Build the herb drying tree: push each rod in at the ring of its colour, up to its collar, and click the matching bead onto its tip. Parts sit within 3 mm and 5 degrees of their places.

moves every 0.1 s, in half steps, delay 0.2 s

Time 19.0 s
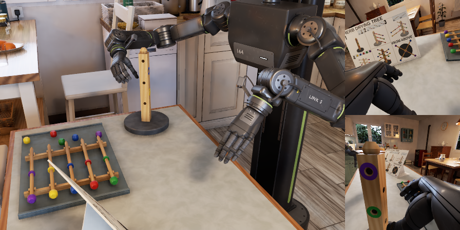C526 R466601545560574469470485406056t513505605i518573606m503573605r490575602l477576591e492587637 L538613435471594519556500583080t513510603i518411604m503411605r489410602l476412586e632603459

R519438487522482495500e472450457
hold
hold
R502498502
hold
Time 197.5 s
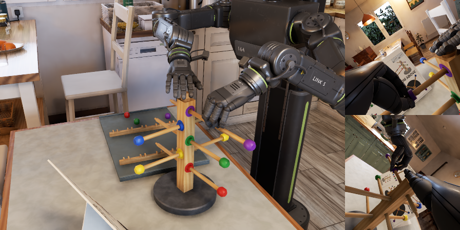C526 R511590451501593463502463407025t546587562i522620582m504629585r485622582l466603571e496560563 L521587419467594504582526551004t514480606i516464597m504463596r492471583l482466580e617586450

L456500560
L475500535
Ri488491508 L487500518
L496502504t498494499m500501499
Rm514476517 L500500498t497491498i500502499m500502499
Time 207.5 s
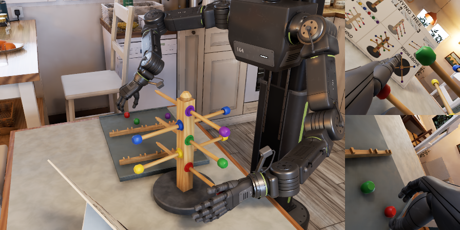C526 R459640553482596523419500441041t513513604i520566605m505566605r491533555l483533550e485571628 L521628414410505544543487589025t547413562i523379581m503371586r485378582l467397571e617619473

R494534510t500505500i500495500m500495500e500508494
R492542512t500505500m500495500e500510494
R494534510t500504500i500495500m500495500e502516496
R498520506t500504500i500495500m500495500
R500508504t500504500m500495500
Rt500504500i500495500m500495500
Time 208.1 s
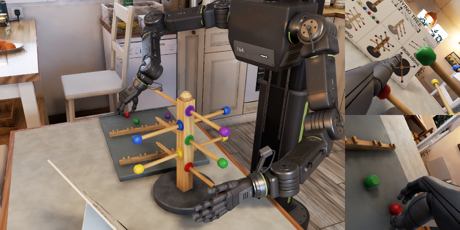C526 R457647554483596524419500441029t513518604i520560605m505560605r491533555l483533550e485573628 L521628414410505544543487589025t547413562i523379581m503371586r485378582l467397571e617619473

Rt500504500i500495500m500495500
Rt500504500i500495500m500495500
Rt500504500i500495500m500495500
Rt500499500i500495500m500499500
Rt500507498i500497499m500497498
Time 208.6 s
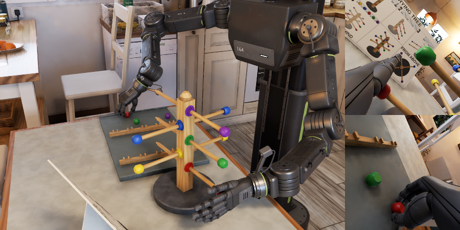C526 R457647555482596523419500441018t513522605i520553605m505553606r491533555l483533550e485573628 L521628414410505544543487589025t547413562i523379581m503371586r485378582l467397571e617619473

Rt501515496i499495498m500494497r500500498l500500498
R502496502t502522493i499493497m499491496
R502484502r500500497
R502466498498502498500t502520493i498490497m499490496l501500498
R505448486494502494500r500500498
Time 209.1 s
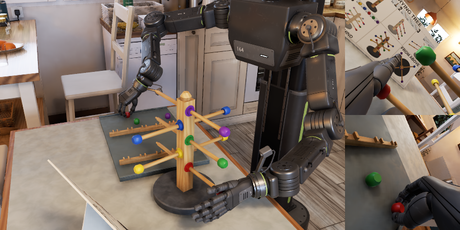C526 R457647555482596523420500441015t513524604i520552605m505552605r492533554l482533548e485573628 L521628414410505544543487589025t547413562i523379581m503371586r485378582l467397571e617619473

R509438470489504486500r500500498l501500498
R516448451481506477500
R520466435473508471500r500500498l500500498
R523482425469510467500e491498468
R525488423467510465500t501518494r500500498l500500498
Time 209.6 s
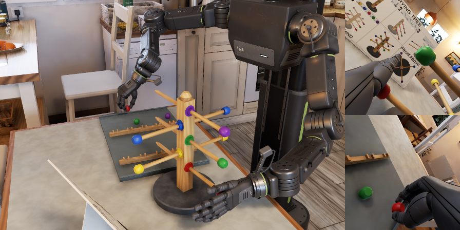C526 R459637548492598516418503443014t513525604i520552606m504552605r492533551l483533546e485570627 L521628414410505544543487589025t547413562i523379581m503371586r485378582l467397571e617619473

R525488423467510465500
R525488423467510467500
R525490423469510467500
R525490423469510467500i499490496r500501499l500501500
R525490423467510465500
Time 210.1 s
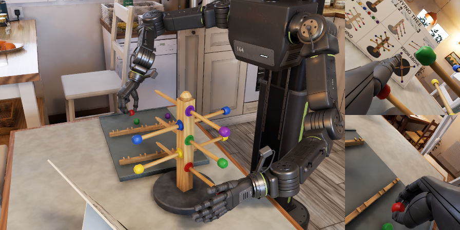C526 R465634530519598492416512448014t513525604i520552606m504552605r492533549l482533544e483572620 L521628414410505544543487589025t547413562i523379581m503371586r485378582l467397571e617619473

R525490425467510467500e499520464
R525492425467510467500e501522464
R525492425467510467500e502522458
R525492423467510465500e506530458
R525492425467510465500e508534458
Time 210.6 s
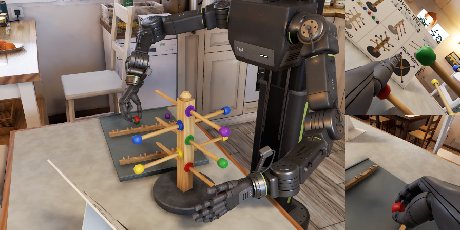C526 R471632512541585468416522450014t513525604i521551605m504552605r492534548l482534544e483576612 L521628414410505544543487589025t547413562i523379581m503371586r485378582l467397571e617619473

R525492425467510467500e510538456
R527494425467510467500e512536454
R527494423469510467500e516540449
R527492423469512467500
R529494423469512467500
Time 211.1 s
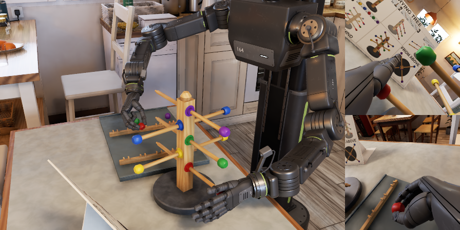C526 R477630494558561447420532449014t513525604i521551605m504552605r492534548l482534544e485584602 L521628414410505544543487589025t547413562i523379581m503371586r485378582l467397571e617619473

R529496423469510467500
R533496423471508471500
R535498427477508477500
R528498451
R515498477
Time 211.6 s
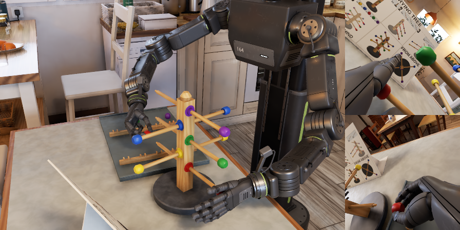C526 R483628476566532432425540447014t513525604i521551605m504552605r492534548l482534544e492594590 L521628413410505544543487589025t547413562i523379581m503371586r485378582l467397571e617619473

hold
L500498504
hold
hold
hold
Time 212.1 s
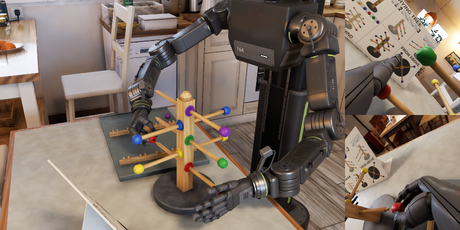C526 R486628471565527429426540447014t513525604i521551605m504552605r492534548l482534544e493595587 L521628414410505544543487589025t547413562i523379581m503371586r485378582l467397571e617619473

hold
R504498504
hold
R502498504
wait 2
Ri497490496r500501499l500501499
R504498500 L500498504
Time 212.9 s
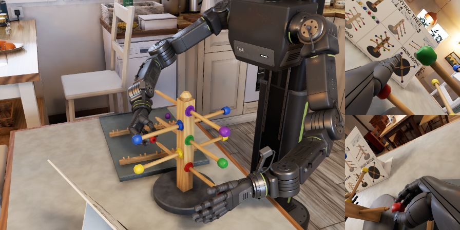C526 R486628472565527429426540447014t513525604i521551605m504552605r492534548l482534544e493595587 L521628413410505544543487589025t547413562i523379581m503371586r485378582l467397571e617619473

R508496494500502500500 L496498508
R510496490500504500500t500516495i498491497m501491496r499501499l500501500 L492498512
R513496486500506502500t500513497i499493498m501492497 L489500514
R510496488t500513496e497484484 L492500512
R508496490m500493497r500501500e499486486
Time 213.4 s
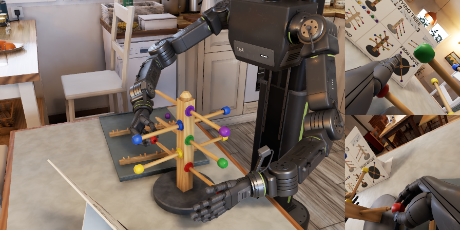C526 R487628470564528428425540448015t513524604i520551605m505552605r491535547l482535543e493594586 L520628415410505544543487589025t547413562i523379581m503371586r485378582l467397571e617619474

R506498492502502500500e501492486
R506498494
R508500492
R510500492
R510500492
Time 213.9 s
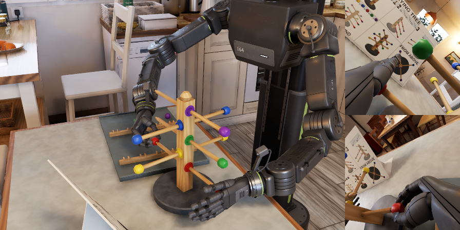C526 R489628467563529428424540450015t512524604i520551605m506552605r491536547l482535543e493592584 L519628415410505544543487589025t547413562i523379581m503371586r485378582l467397571e617619474

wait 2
Rt502516495i498492497m500492497
Rt502518494i498491497m500491496
Rt503520493i498490496m499490495
Rt501510497i499495498m499495498 L506496494
Rt500499500i501500500m499500500 L519496479
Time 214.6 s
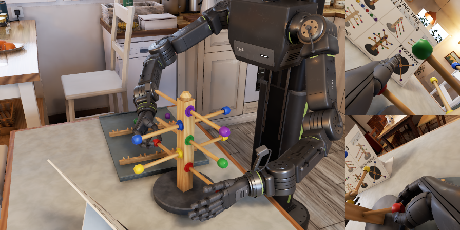C526 R489628466563529428424540450015t512524604i520551605m506552605r491536547l482535543e493593583 L519628415410506544543487589025t547413562i523379581m503371586r485378582l467397571e617619474

R502498502i500501500m501501500 L527486465
Rt500498500i500502500m501502500 L529468465
Rt500498500i499503500m501502500 L523446473
Rt500498500i500503500m500503500 L513430486500500502500e523476473
R495498514t500493500i500510500m500509500r500498502l500499502 L504422498
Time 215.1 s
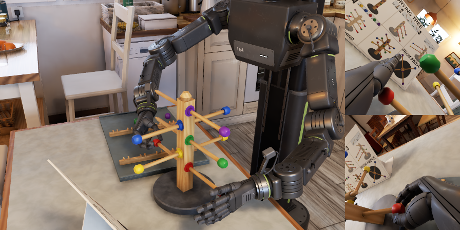C526 R489628466563529428424540450019t512521604i520552605m506554606r491536547l482535543e493593583 L523625410410505544543487589025t547413562i523379581m503371586r485378582l467397571e618617471

R481498533t501491500i500512500m500512500r500498503 L500422508
R470498553504496506500t501493500r500498505l501498504 L491432518
R467500569509492516500r500500504l500499502 L481450531
R473500573515486527500i500502500m499501500r500500503l501498503 L479472535
R481504571521484533500l501499502 L487486526
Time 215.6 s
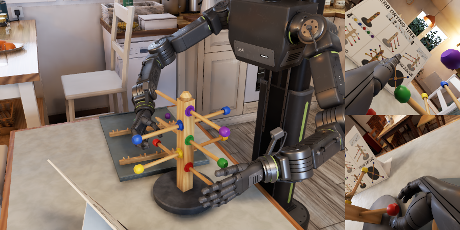C526 R486628472563531429423540449040t513513604i520565605m506566606r492534551l482534546e491592589 L523610410410505544543487589025t547413562i523379581m503371586r485378582l467397571e624612466

R487504566523482535500r500500502l501499502e476460541
R490504562525482537500
R490504562525482537500r500500502l500500501
R490506562525482537500
R490506564525482537500
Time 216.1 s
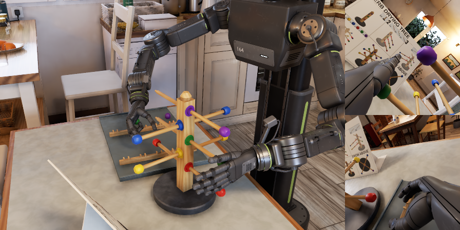C526 R482630486559557443421528445041t513512604i520566605m505566606r492534554l482532549e486584599 L521607413410505544543487589025t547413562i523379581m503371586r485378582l467397571e624612467

R490506564525482537500l500501501
R492508564525482537500 L500498502
R492508562525482535500
R492508562525482535500e493472526
R490508562525484535500e493470522
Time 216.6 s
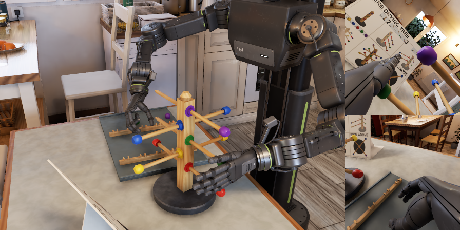C526 R479633501546581463422516439041t513512604i520566605m505566606r492534555l482533550e484578606 L521607413410504544543487589025t547413562i523379581m503371586r485378582l467397571e624612467

R492508562525482537500
R492508562525482537500
R492508562525482537500
R492508560525482537500
R492510562525484535500
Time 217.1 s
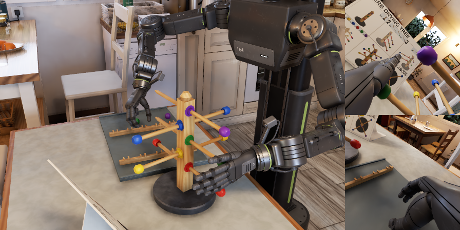C526 R476635515525596484428507431041t513512604i520566605m505566606r492534555l482533550e483573612 L521607413410504544543487589025t547413562i523379581m503371586r485378582l467397571e624612467

R492510562525484535500
R492512562525484535500
R494512562525482537500
R494512562525482537500
R494512562525482537500
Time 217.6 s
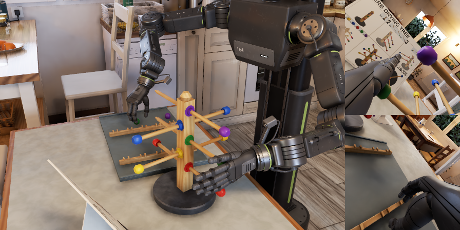C526 R473638529498600503436502423041t513512604i520566605m505566606r492534555l482533550e483571618 L521607413410504544543487589025t547413562i523379581m503371586r485378582l467397571e624612467

R494510552519486529500e503496516
R497506532511492516500e502496508
Re500496500
R500500504502500502500
R502498500
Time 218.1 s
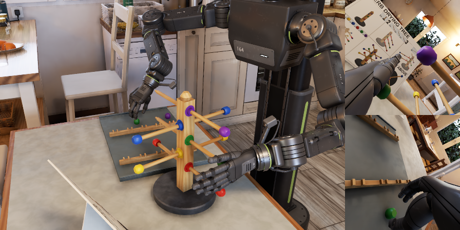C526 R470640539476596516444500417041t513512604i520566605m505566606r492534555l482533550e484570622 L521607413410504544543487589025t547413562i523379581m503371586r485378582l467397571e624612467

R502498500
hold
hold
hold
R500500500
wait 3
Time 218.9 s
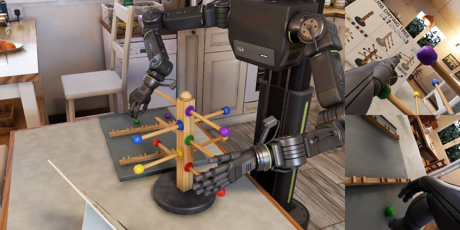C526 R470640539476596516444500417041t513512604i520566605m505566606r492534555l482533550e483570622 L521607413410505544543487589025t547413562i523379581m503371586r485378582l467397571e624612467

R496516506t500505500i500495500m500494499
R492534508
R490542508t500505500m500495500
R492534508t500504500i500496500m500496500
R494520506t500504500i500496500m500496500
Rt500504500i500496500m500495500
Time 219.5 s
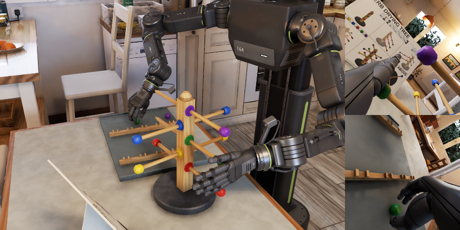C526 R469646540476596516444500417030t513517605i520561605m505560605r492534555l482533550e484573622 L521607413410505544543487589025t547413562i523379581m503371586r485378582l467397571e624612467

Rt500504500i500496500m500495500
Rt500505500i500496500m500496500
Rt500505500i500496500m500495500
Rt500505500i500496500m500495500
Rt499499500i500496500m501500500
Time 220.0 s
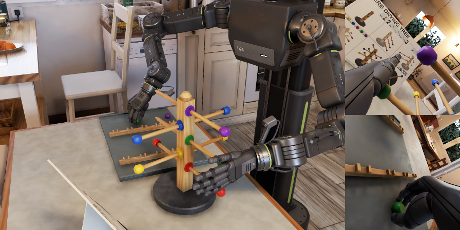C526 R468647540476596516444500417019t513523605i520554605m505554605r492534555l482533550e484574622 L521607413410505544543487589025t547413562i523379581m503371586r485378582l467397571e624612467

Rt500502499i499500500m500499499
Rt500510497i499498499m500496498r500500499l500500499
R502496500t502519494i499495498m499492497r500500497l500500498
R502484500t502521493i499491497m500490496l501500498
R502466498l501500498
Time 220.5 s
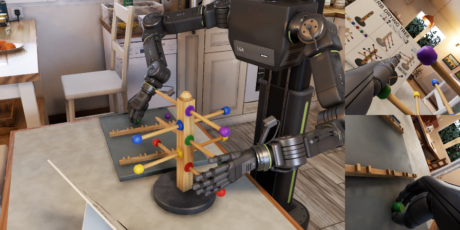C526 R468647540476596516444500417016t513525604i519553605m505553605r492534554l482533549e484574622 L521607413410505544543487589025t547413562i523379581m503371586r485378582l467397571e624612467

R502446492496502494500t501518494r500500498l501500498e496472506
R505432480491506486500m499490496r500500498e494464500
R507436464485510475500r500500498l500500498
R510450450481514469500
R510462444477516465500r500500498l500500498
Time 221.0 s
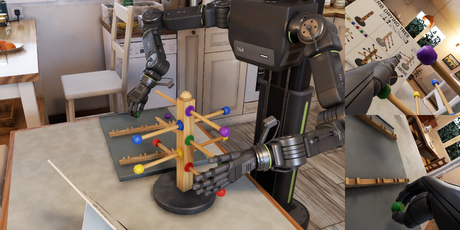C526 R469637537483598512442500419015t513525604i520553605m505552605r492534551l483533546e483568622 L521607413410504544543487589025t547413562i523379581m503371586r485378582l467397571e624612467

R510468442475516463500
R510470442475516463500
R512470444477516463500r500501498l500501499
R512472444477516465500
R512472444475516465500
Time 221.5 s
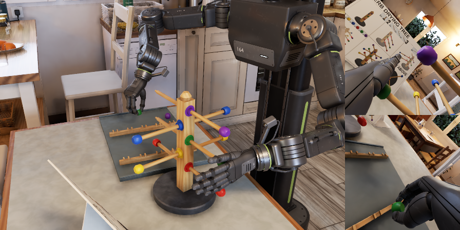C526 R472630524511599496433505426015t513525604i520553605m505552605r492534549l482533544e482568617 L521607413410505544543487589025t547413562i523379581m503371586r485378582l467397571e624612466

R510472444475518465500
R510472444475516463500r500501499l500501499e499506474
R512472444475516463500
R512472442475516463500
R512474444477518465500
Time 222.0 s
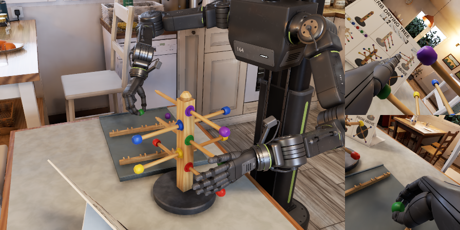C526 R475623510536590476426512433015t513525604i520553605m505552605r492535547l482535543e482569611 L521607413410505544543487589025t547413562i523379581m503371586r485378582l467397571e624612467

R512472444477518465500
R514474444475516465500
R514474444475516463500
R514474444475516463500
R514474444475518463500
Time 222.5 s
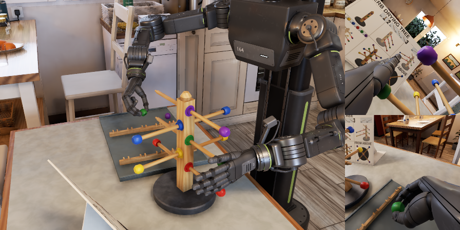C526 R479617497554572456423522440015t513525604i520553605m505552605r492535547l482535543e483573605 L521607413410504544543487589025t547413562i523379581m503371586r485378582l467397571e624612467

R514476444475518465500
R514476444475518465500e507520464
R516476445477516463500
R516476443477516465500
R522478439479514469500
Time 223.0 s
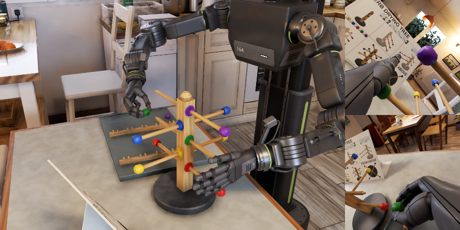C526 R482611483564545438423533445015t513525604i520553605m505552605r492535547l482535543e484578598 L521607413410505544543487589025t547413562i523379581m503371586r485378582l467397571e624612467

R528482439483512475500
R524488457489508484500
hold
hold
hold
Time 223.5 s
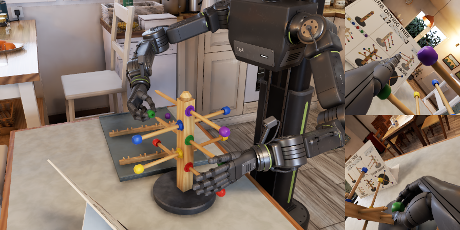C526 R486607472565527429426541447015t513525604i520553605m505552605r492535547l482535543e487582590 L521607413410504544543487589025t547413562i523379581m503371586r485378582l467397571e624612467

hold
hold
hold
R506498496500502502500 L498498506
R510496492500504502500 L494500512
R512496488502506502500 L491500514
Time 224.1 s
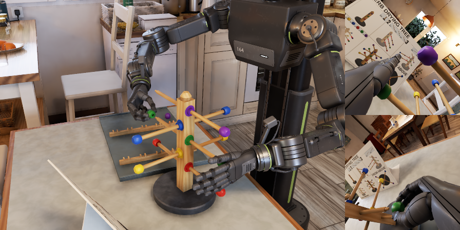C526 R486607472565527429425540447015t513525604i520553605m505552605r492535547l482535543e487582590 L521607413410504544543487589025t547413562i523379581m503371586r485378582l467397571e624612467

R512496488502506502500 L491500514
R510496488
R510498492 L498498508
R508500494500502500500e502496490
R508500494e502496490 L500498504
